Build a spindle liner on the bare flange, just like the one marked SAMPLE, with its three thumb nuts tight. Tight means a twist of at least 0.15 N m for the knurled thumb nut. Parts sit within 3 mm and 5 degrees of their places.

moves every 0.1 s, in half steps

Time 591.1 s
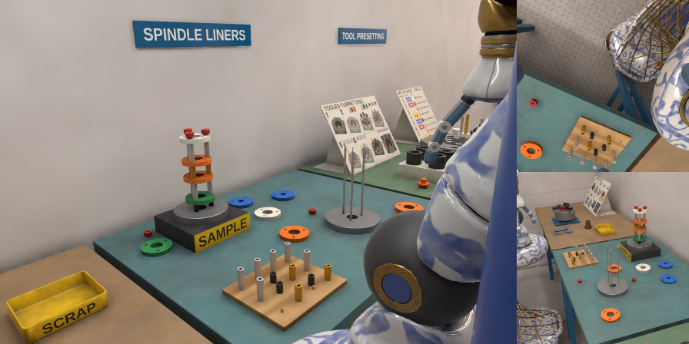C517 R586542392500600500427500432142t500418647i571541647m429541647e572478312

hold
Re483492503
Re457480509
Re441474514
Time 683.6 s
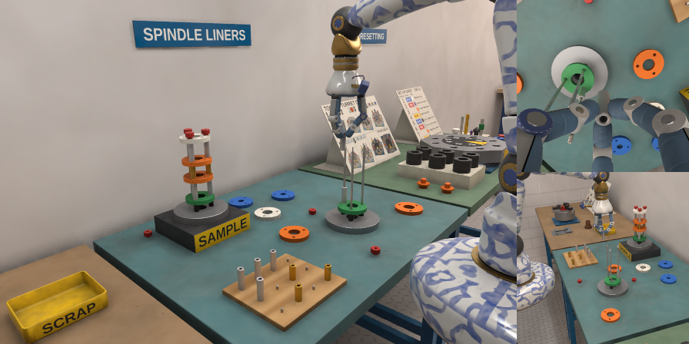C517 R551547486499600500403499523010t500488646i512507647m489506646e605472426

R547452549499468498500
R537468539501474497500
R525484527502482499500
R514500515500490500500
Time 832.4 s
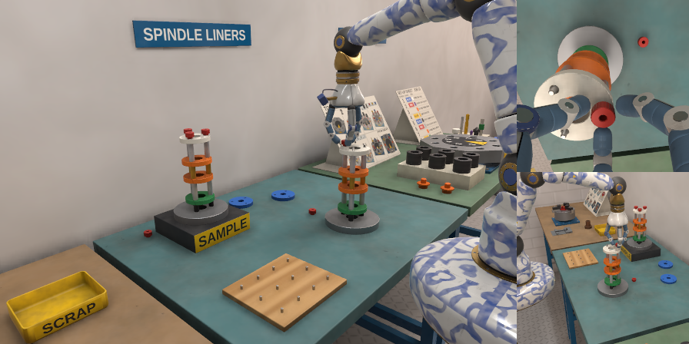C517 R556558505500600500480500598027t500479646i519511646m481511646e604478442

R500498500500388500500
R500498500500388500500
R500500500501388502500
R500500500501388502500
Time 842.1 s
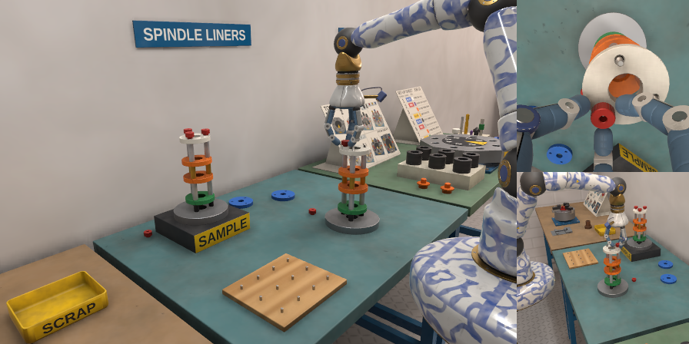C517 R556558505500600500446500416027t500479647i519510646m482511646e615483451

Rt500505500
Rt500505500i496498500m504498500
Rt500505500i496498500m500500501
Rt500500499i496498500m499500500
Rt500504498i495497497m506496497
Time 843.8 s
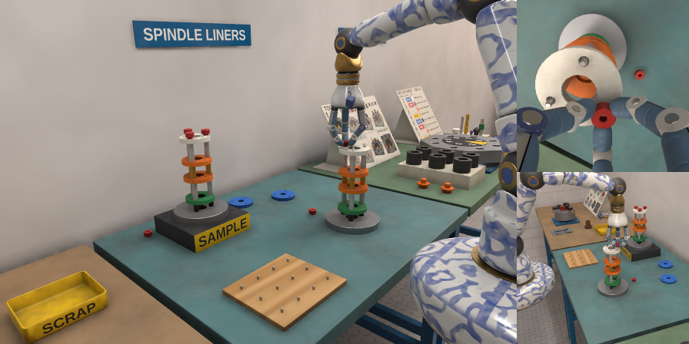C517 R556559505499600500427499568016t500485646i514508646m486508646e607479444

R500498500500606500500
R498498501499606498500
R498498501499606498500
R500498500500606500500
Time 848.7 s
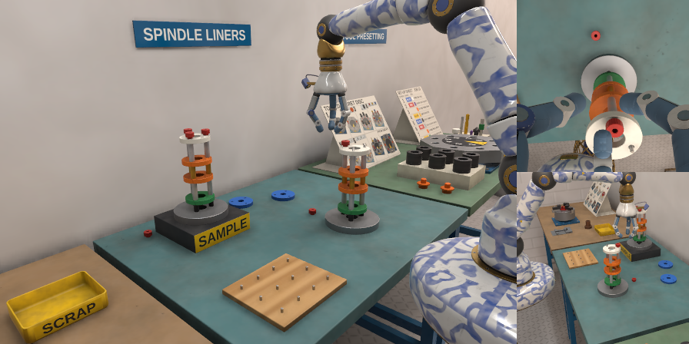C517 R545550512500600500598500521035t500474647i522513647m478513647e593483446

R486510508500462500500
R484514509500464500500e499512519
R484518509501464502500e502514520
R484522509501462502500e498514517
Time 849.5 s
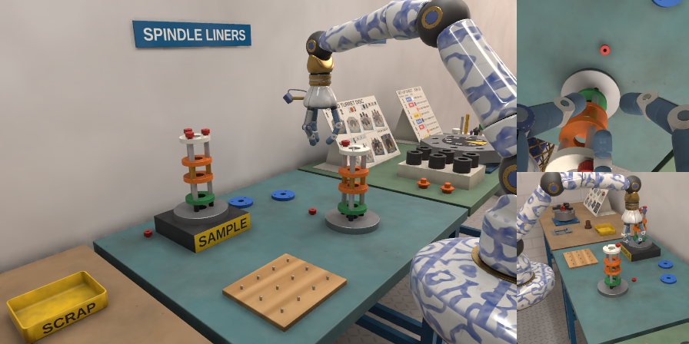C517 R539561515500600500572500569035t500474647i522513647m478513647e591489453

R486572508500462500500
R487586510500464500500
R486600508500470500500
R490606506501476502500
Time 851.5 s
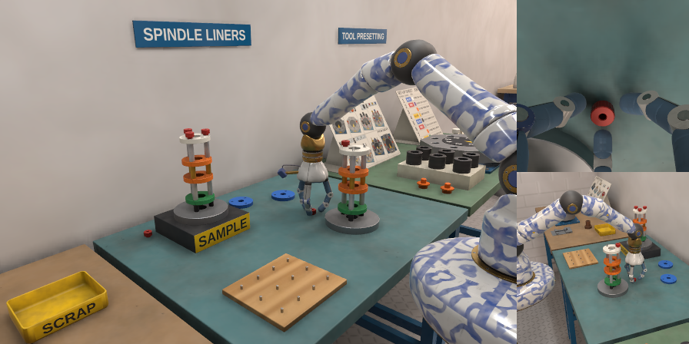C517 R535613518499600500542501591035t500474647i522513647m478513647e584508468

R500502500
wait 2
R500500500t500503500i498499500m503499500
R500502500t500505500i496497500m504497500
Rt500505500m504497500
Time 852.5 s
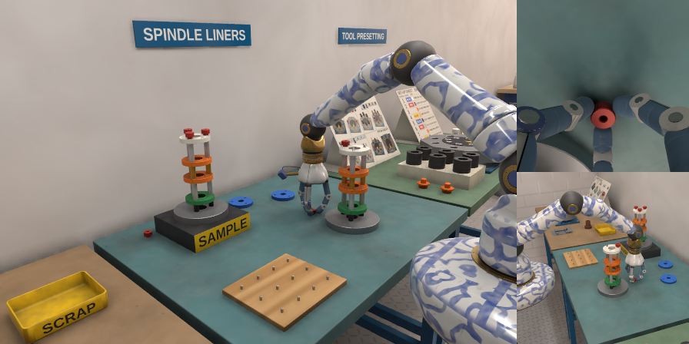C517 R535613518499600500542501591020t500483647i516509647m484509647e584508468

Rt500505500i495497500m505497500
Rt500503499i497498498m504497498
Rt500506496i492495495m508495495
R500498500t500507496i491495494m509495494
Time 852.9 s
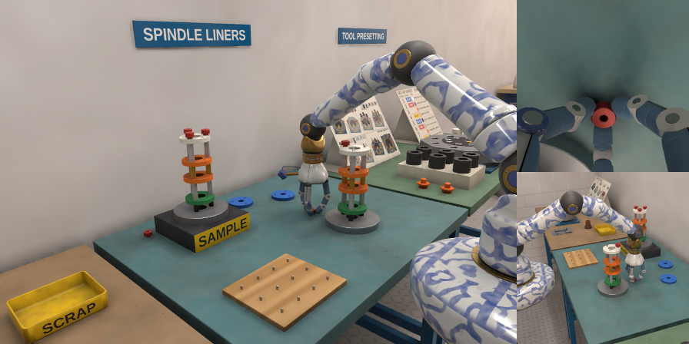C517 R535613518499600500542501591017t500484647i515508647m486508647e584508468

R500486500
R500470500t500506497i492496496
R500446500500498500500m508496496
R502426499500496500500
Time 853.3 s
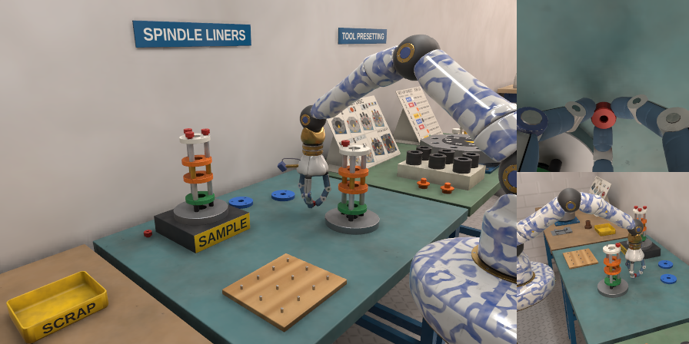C517 R534605518499600500542500591017t500484646i515508646m486508646e585505467

R504404495500490500500
R506394494499482498500
R509394492499472498500e526462478
R510402489500466500500e529466478
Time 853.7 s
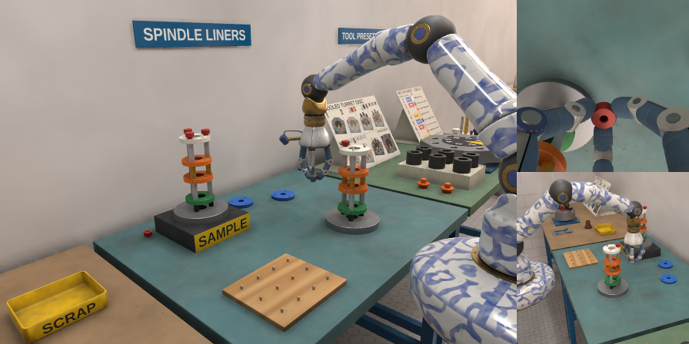C517 R536584516499600500527500596017t500484646i515508646m486508646e589497461

R512416488500462500500
R511432487499462498500
R512446488499460498500
R512456488497460499500
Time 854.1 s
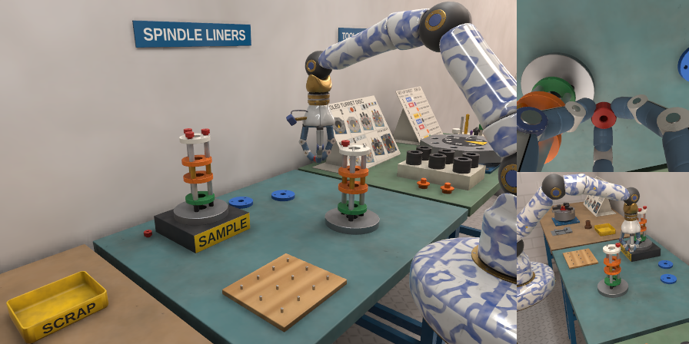C517 R538570514500600501499499600017t500484646i515508646m486508646e594491457

R514462487498462501500
R514466487500462500500
R514468487500462500500
R511470487499462498500
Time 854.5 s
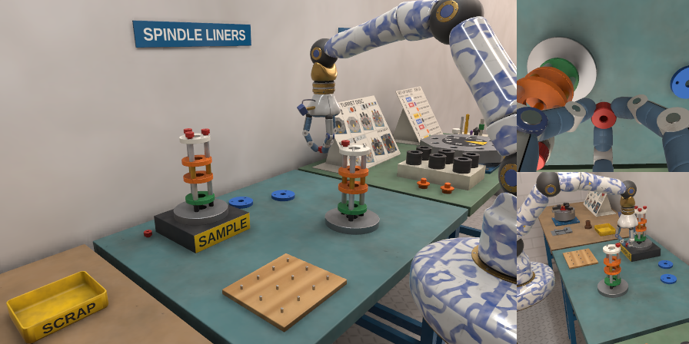C517 R541563511499600500471499596017t500484646i515508646m486508646e598487454

R513470486499462498500
R513470486500460500500
R515470486500460500500
R515472486498462501500
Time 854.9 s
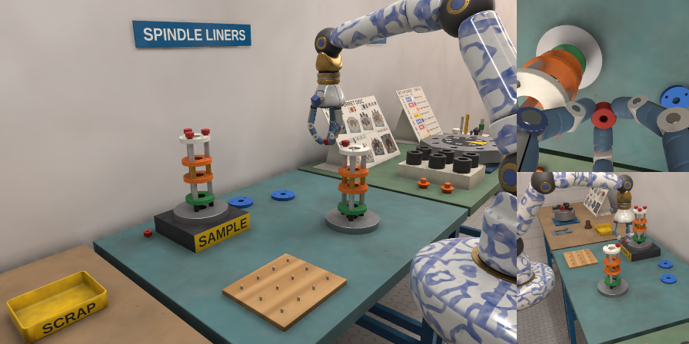C517 R544557508500600501445499584017t500484646i515508646m486508646e601484451

R514472485498462501500
R514472485500462500500
R516474484499462498500e519488489
R516476484499462498500e520490491
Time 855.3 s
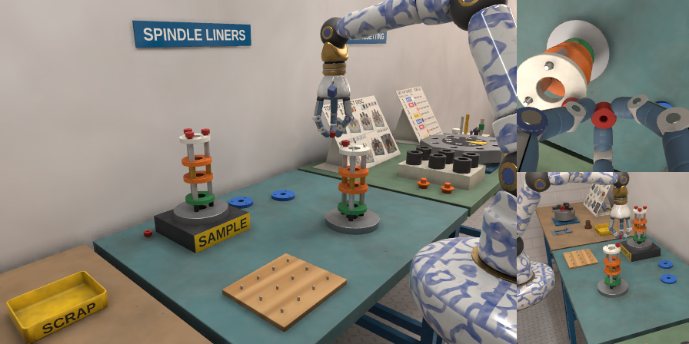C517 R547551505499600500424500565017t500484646i515508646m486508646e605482448

R518478483500462500500
R518480480500460500500
R520482479500460500500
R520484479499462498500
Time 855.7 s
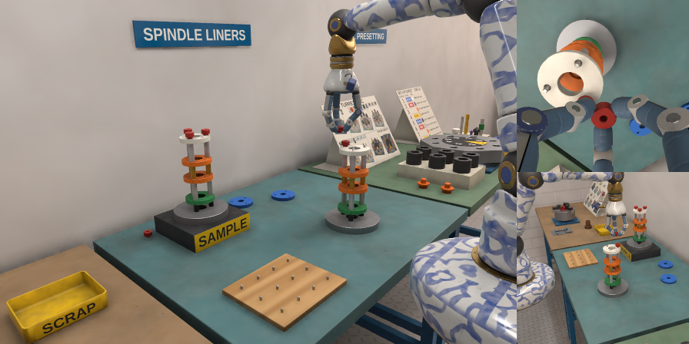C517 R551548501499600501409499541017t500484646i515508646m486508646e608479443

R522486478499462498500
R523490475500462500500
R523496475498462501500
R523500475498466501500
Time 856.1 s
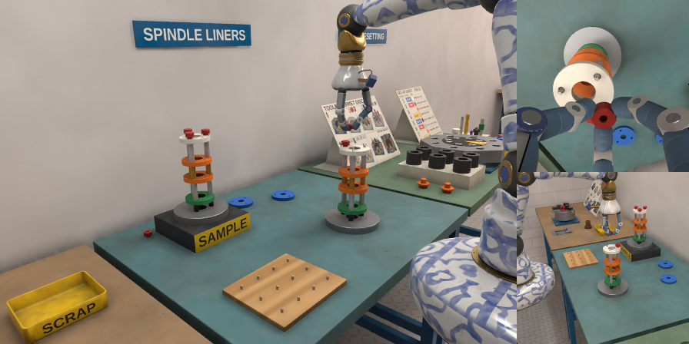C517 R556546495499600500401499514017t500484646i515508646m486508646e612476437

R519506482500472500500
R514514485500478500500
R508520490499486498500
R503522498
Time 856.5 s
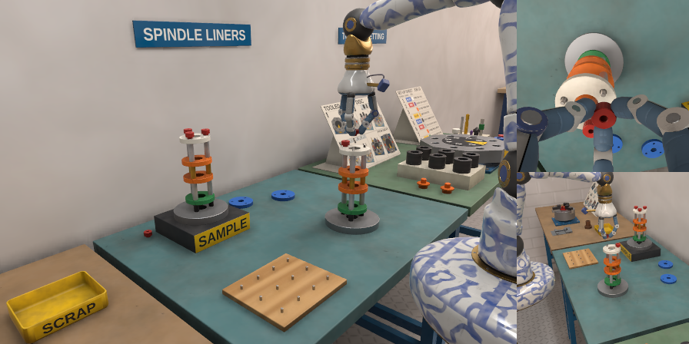C517 R558549493500600500400500501017t500484646i515508646m486508646e613474434

R500514500
R500506500
hold
hold
R501506502
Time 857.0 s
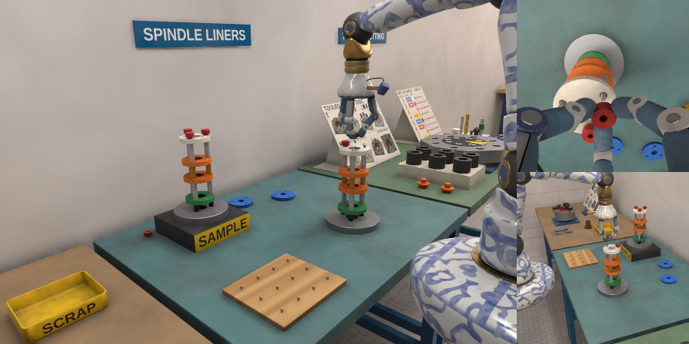C517 R558551493500600500400500501017t500484646i515508646m486508646e613474434

R499514503
R499518503
R500518500
R500518500
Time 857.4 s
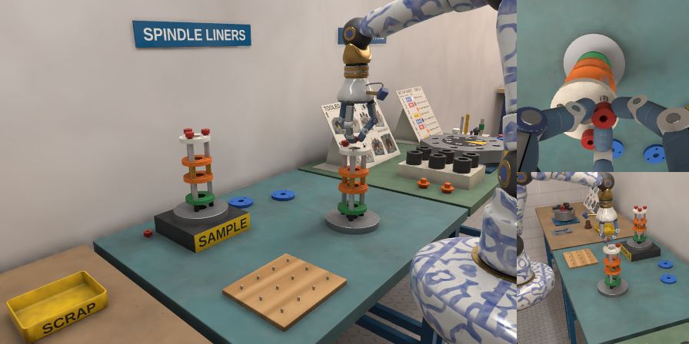C517 R558554493500600500400500501017t500484646i515508646m486508646e613475435

R500516500
R500512500
R500510500
R500508500
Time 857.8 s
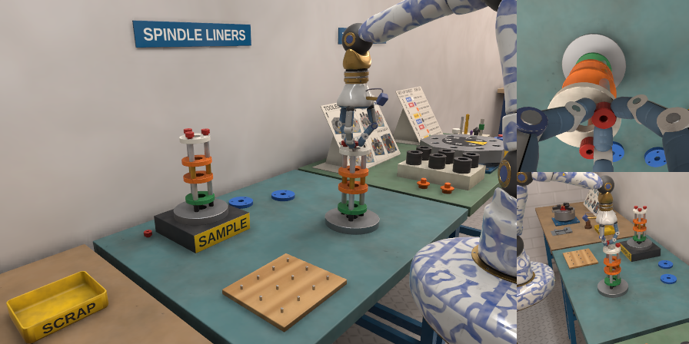C517 R558557493500600500400500501017t500484646i515508646m486508646e613475436

R500508500
Ri492495496m507495496
hold
hold
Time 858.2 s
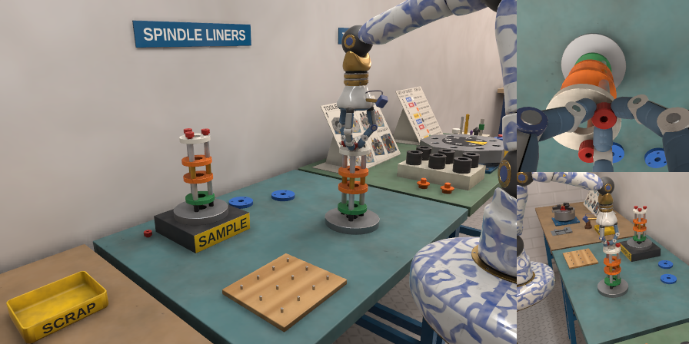C517 R558558493500600500400500501017t500485646i515509646m486508646e613475436

R500502500500542500500t500507497i490493495m509494496
R502500499500586500500t500508496i488492493m511493494e493498492
R502500499500606500500t500509496
R502500499500608500500
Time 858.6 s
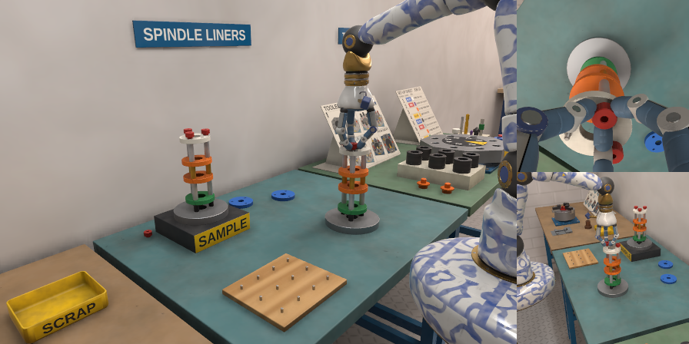C517 R558558493500600500417500556016t500485646i515508646m487508646e612475435

R501500497500606500500
R499500498500606500500
R499500498500608500500
R499500498500608500500
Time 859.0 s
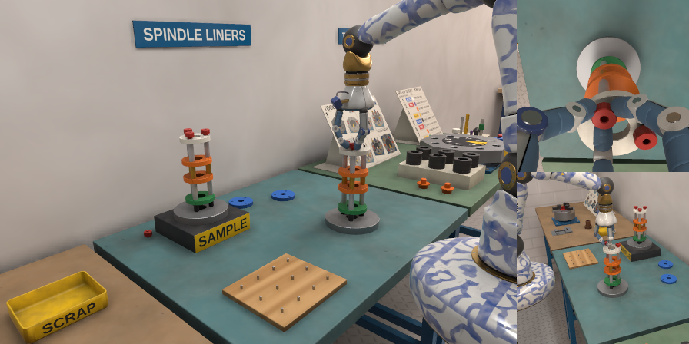C517 R558558493499600500480500598016t500485646i515508646m487508646e609474433

R499500498500606500500
R499500498500606500500i487494494
R499500498500606500500
R499500498500608500500e497500499
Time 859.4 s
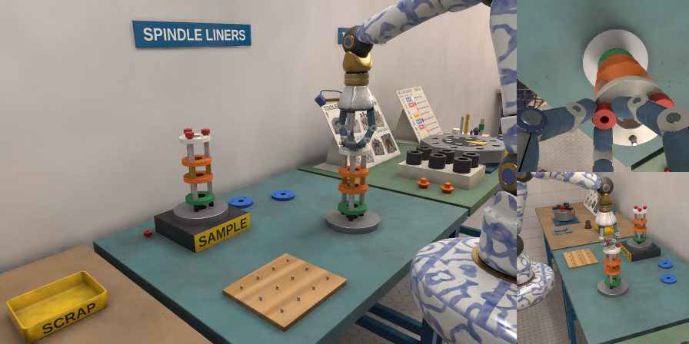C517 R558558493500600500554500584016t500485646i515508646m487508646e607473431

R500500500500608500500
R500500500500606500500
R499500498500606500500
R500500500498608501500
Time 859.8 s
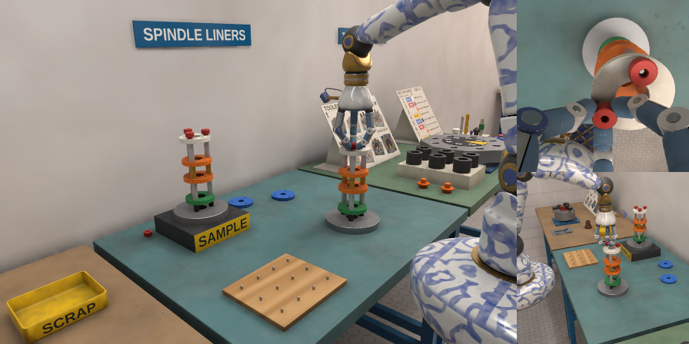C517 R558558493499600500598501522016t500485646i515508646m487508646e606473430

R498500501497608499500
R498500501499608498500
R500500500499606498500
R500500500500598500500
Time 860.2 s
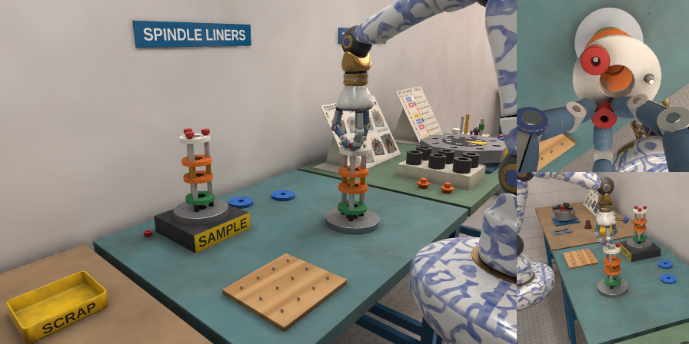C517 R558558493499600500585500448016t500485646i515508646m487508646e604473430

R500500500500564500500
hold
R500500500500504500500
Rt501509496i486494493m510495495
Rt501507497i489495495m508496496
R500500500500496500500t500502499i496498499m503499499
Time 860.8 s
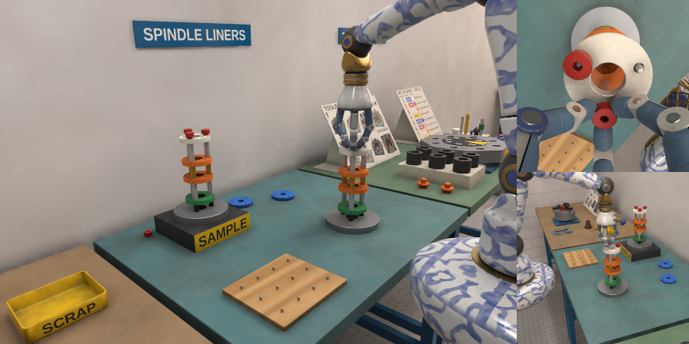C517 R558558493499600500574501432016t500485646i515508646m487508646e603473429

R500500500500484500500t500499500i501500500m499500500
R501500497500448500500t500499500m499500500
R501500497500410500500t500498500i502501500m499501500
R502500499500392500500t500498500i502501500m498502500e511500507
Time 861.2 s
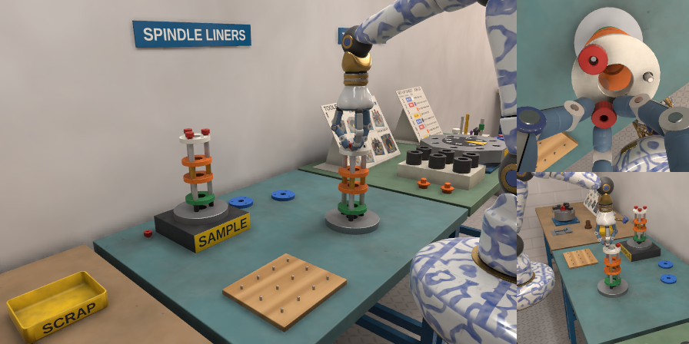C517 R558558493499600500593500462020t500483647i517510647m485508646e604473429

R500500500500388500500t500497500i503501500m497502500
R503500501500388500500i502501499
R502500499501388502500t500498500i501500500
R503500501501388502500t500498500m499501500
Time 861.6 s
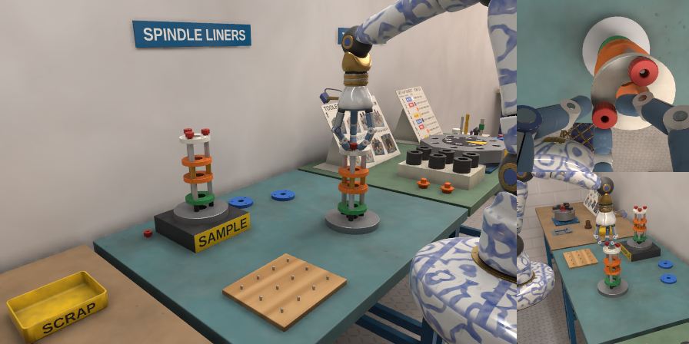C517 R558558493500600500591500541026t500480647i519511646m483510646e606473430

R501498502500388500500m499501500
R501498502500388500500i500501500m499501500
R500500500500388500500e512502509
R502500499500388500500
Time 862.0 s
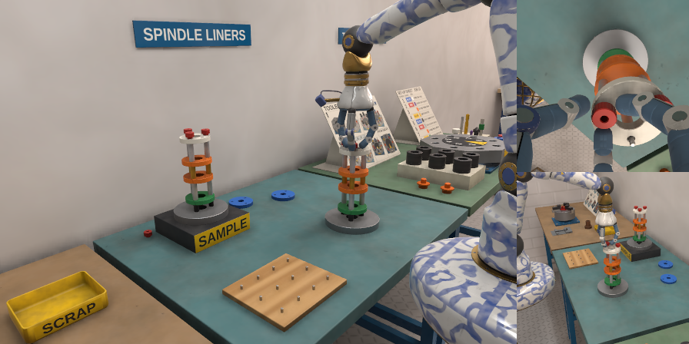C517 R558558493500600500533500594028t500478647i519511647m482511646e607473431

R501500502500388500500
R499500503498388501500
R501500502500388500500
R501500502500388500500
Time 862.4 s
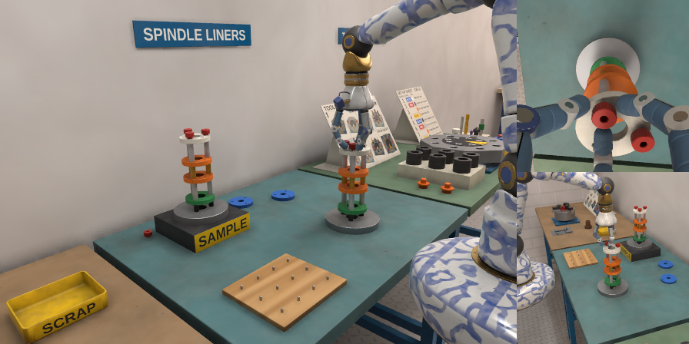C517 R559558493500600500454500589028t500478647i519511647m481511646e609474433

R500500500500388500500e517504513
R498500501500388500500
R499500503501388502500
R498498501500388500500
